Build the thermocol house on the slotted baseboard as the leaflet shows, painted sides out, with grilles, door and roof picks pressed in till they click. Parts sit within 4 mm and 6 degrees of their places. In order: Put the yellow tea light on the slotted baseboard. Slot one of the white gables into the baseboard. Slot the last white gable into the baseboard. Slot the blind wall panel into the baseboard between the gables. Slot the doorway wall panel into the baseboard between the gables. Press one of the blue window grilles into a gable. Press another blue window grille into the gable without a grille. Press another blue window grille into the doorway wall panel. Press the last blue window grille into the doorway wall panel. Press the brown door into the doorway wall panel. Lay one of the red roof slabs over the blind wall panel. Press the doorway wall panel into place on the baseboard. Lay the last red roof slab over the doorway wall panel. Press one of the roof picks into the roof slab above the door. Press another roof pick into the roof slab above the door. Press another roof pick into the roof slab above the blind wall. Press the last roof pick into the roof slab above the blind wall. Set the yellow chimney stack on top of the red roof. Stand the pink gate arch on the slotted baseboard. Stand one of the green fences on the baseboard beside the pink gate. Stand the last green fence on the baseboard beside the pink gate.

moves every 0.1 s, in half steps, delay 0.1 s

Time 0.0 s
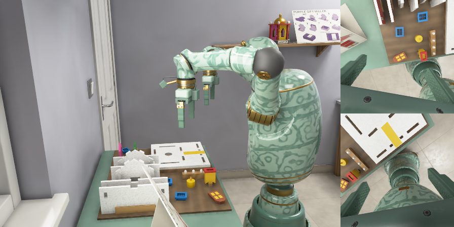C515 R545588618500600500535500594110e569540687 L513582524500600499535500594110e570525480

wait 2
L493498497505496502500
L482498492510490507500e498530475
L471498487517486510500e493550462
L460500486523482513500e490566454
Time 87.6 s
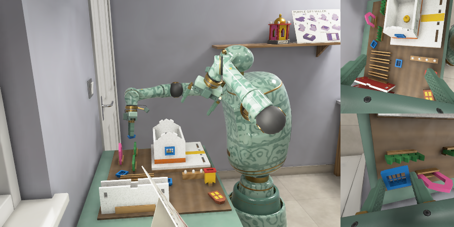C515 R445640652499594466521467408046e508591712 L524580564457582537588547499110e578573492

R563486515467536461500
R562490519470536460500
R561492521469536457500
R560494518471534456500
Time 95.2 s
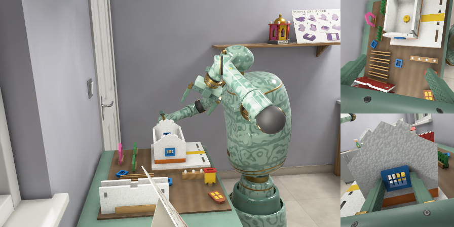C515 R491641649506505400400500494046e547627746 L524580564457582536588547499110e578573492

hold
R501500503503500499510
R501500503503500499505
R500498504500500500500 L498500499500498500460
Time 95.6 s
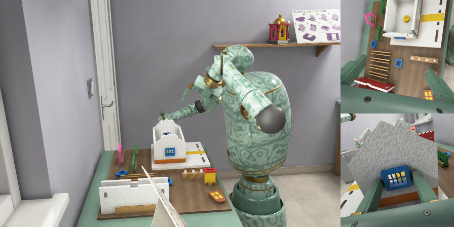C515 R491641650506506400400501494051e547626746 L524580564457582536588547499110e578573492

R501498522 L481508498504490495460e497494503
R500492544502500501500 L462518501507482490460
R497472560512504508500 L451524502508476488486
R497450565520508514500 L445528501508472488500
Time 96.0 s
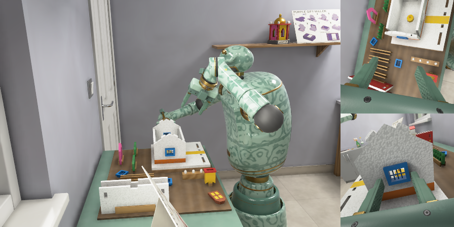C515 R491639658504510401400498496051e550621751 L516584564458584535591541512056e575571493

R497430560529510518500 L444532503509472489500
R498418554537514521500 L440536506509472489500
R497412545540514523500 L432544509510470487500
R499408537540514523540 L424552512510466487500
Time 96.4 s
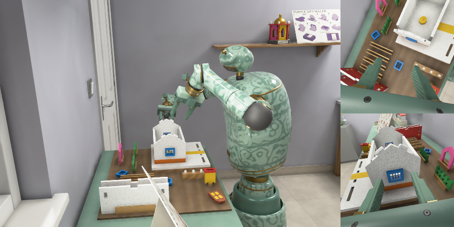C515 R490624669493532406401485503051e555607759 L504591565459585532590531531056e569570495

R498408528542512523540 L422556513510466487500
R500410520543510522540 L421558515509468489500
R499422513536508516518 L423562516509470491500e445502526
R498434510531506514500 L425564516509470491500
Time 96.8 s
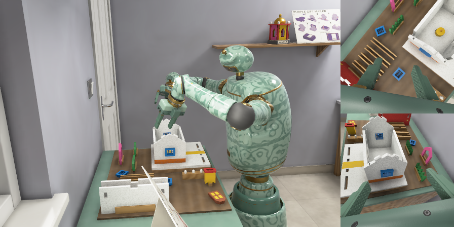C515 R489602675476559423406466503110e555592762 L484605568461588527580518557056e553571501

R499436508531506514500 L426564517509472491500
R499432506534506513500 L426568517509472491500
R499436506533504510500 L429568516508474493500
R500440509531504509500 L431568517507474494500
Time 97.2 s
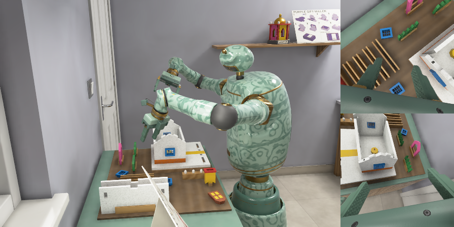C515 R489587677466574441410457498110e545586758 L468620571463590524567508574056e540575509

R503432512534504511500 L432568520507474494500
R502422516539504511500 L432570520507476494500
R501432513533502508500 L433572518505476494500
R502452510524502506500 L435572517505478494500e456528555
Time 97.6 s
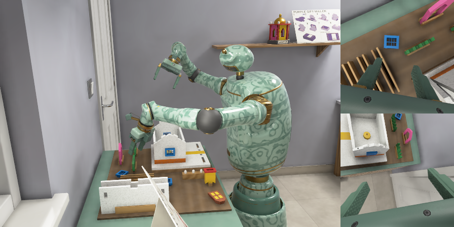C515 R489572680459583463413452488110e537573751 L452636574464591521552501585056e529582520

R503476508512502503500 L443570518504482495500
R503492503504500502500 L453566516503488499500
R500498500 L468554512502494501500
L481538509
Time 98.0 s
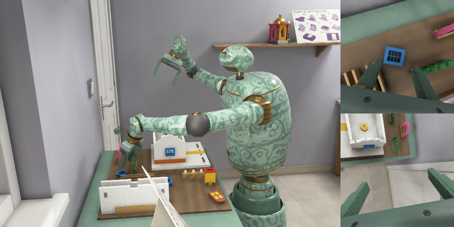C515 R489569681457585468414451486110e536569749 L442651577465591520544498590056e522589531

L491518505
hold
hold
hold
hold
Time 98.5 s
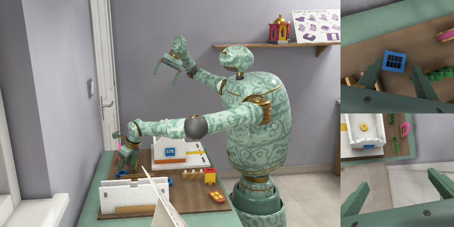C515 R489569681457585468414451486110e536569749 L441653578464591520544498590056e521591532

L496514498500496500500
L490528498500494500500
L487532501
L488526501
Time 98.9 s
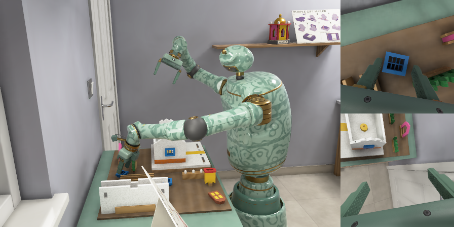C515 R489569681457585468414451486110e536569749 L439658578464591519541498591056e520594534

L495514502499500502500
hold
hold
L502498501500500500496
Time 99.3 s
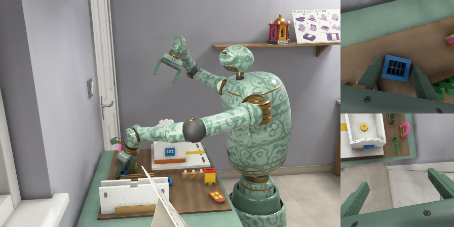C515 R489569681457585468414451486110e536569749 L438660578463591518541498591056e520595535

hold
L500498500500500500496
hold
L503498499500500500496
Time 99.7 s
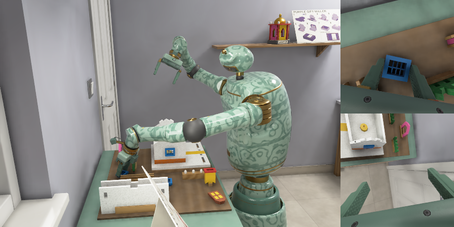C515 R489569681457585468414451486110e536569749 L438660578463591518541498591048e520595536

hold
L500500500500500500496
L500500500
L502496501500500500496
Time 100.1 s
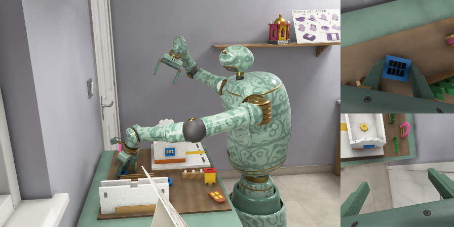C515 R489569681457585468414451486110e536569749 L438660578463591518541498591046e520595535

L502478501500500500505
L501456498
L501434498
L500416500
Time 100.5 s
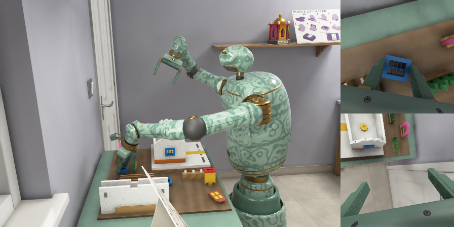C515 R489569681457585468414451486110e536569749 L438652578463591518541498591046e520590534

L500408500e502450496
L501404498e503446497
Re505494502 L503404499e504448502
L503404499500498500500
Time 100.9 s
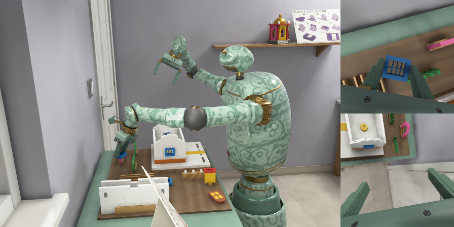C515 R488569681457585468414451486110e536569749 L438631578463591519541498591046e521579533

L500406500
L500416500
L500438500
L500458500
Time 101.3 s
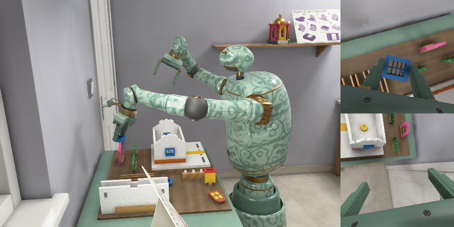C515 R489569681457585468414451486110e537569750 L438613578463591519541498591046e521571535

L502478501
hold
L501498498
hold
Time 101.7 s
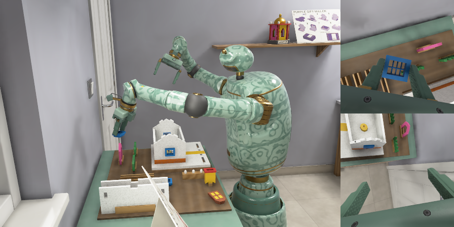C515 R489569681457585468414451486110e537569750 L438610578463591519541498591046e521570536

hold
hold
B496500500
B485500500
B469500500
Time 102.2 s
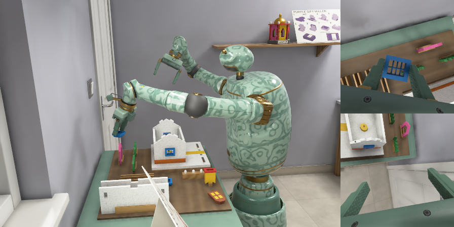C515 R489570681458585468414451486110e539569750 L439611578463591519541498591046e524570536

L510492502499500502500 B456499500
B449499499
B447500499
B450500500
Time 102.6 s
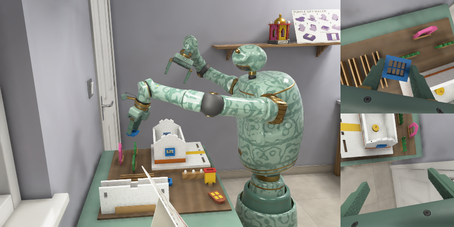C515 R510569683457584468414451486110e561568752 L460610580463591519541498591046e545570538

B459499500
B472499500
L496502500 B487500500
hold
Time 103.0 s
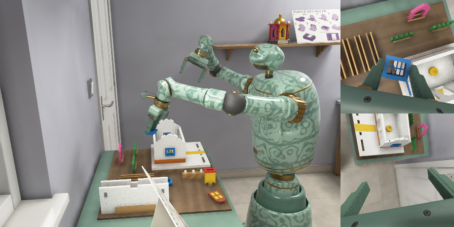C515 R527569684457584468414451486110e574569753 L476610581463591518541498591046e559570539

hold
hold
hold
hold
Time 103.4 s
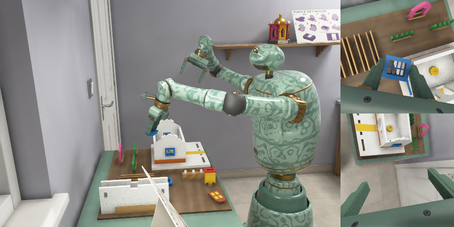C515 R526569684457585468414451486110e574569753 L475610581463591519541498591046e558570539

hold
L518498508491510500500
L542494519480520500500
L563490531470528498500
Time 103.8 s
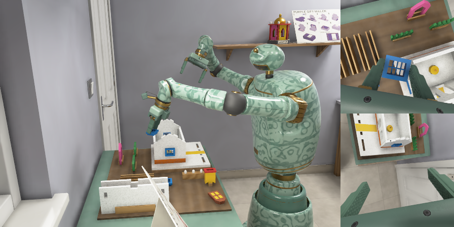C515 R525569684457585468414451486110e574569753 L476610582463591517544500590046e558569538

L576492536464536497500
L579494538460542497500
L580498536458542496500
L576502536459542499500
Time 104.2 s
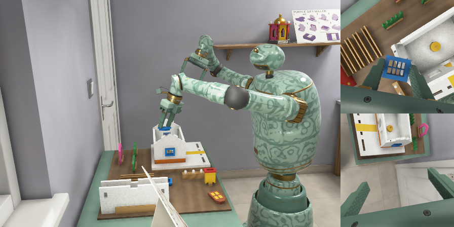C515 R526569684457585468414451486110e574569753 L494609590467594500568524569046e560561539

R502500496501500498460 L570504534459542499500
R499508478504502491460 L568508533459544499500
R494518460509506484460 L565512531459544499500
R490524449512506483460 L559516531459544499500
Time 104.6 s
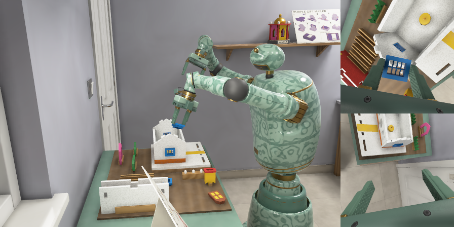C515 R525571681461587470412456486066e569566748 L509610598464591482585540533046e560556545

R486528448510506483466 L553518533460544502500
R482538443511506481500 L550520536462544502500
R477550435512506479500 L545522536462544502500
R472560430513506482500 L537526534463544505500
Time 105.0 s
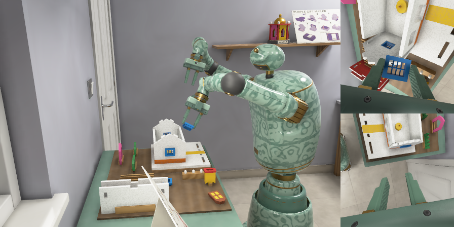C515 R522578668473594480405471487032e559563735 L520614606454583469589545489046e559553556

R468568429513506482500 L534528537463546505500
R469574431511506481500 L530530540463546505500
R470580434510506483500 L525532542464544508500
R472584439511506485500 L519536546465546509500
